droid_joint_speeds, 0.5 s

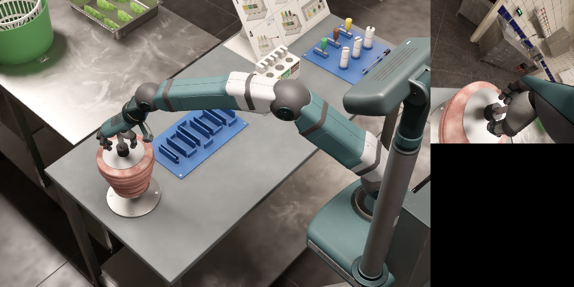R joints -35 42 64 37 -17, 644 417 240, 12 -13 -98, 67 75 -2, 50, tips 15 14 124, 21 79 125, 4 79 125. Torso joints 680. Base. Camera -429 904 1535, 52 -40 -75, -65 -76 -4

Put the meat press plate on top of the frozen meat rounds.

[0.00, -0.08, -0.37, 0.45, 0.00, 0.48, 0.000, 0.000, 0.000, 0.000, 0.000, 0.000, 0.000, 0.000, 0.000, 0.000, 0.000, 0.000, 0.000]
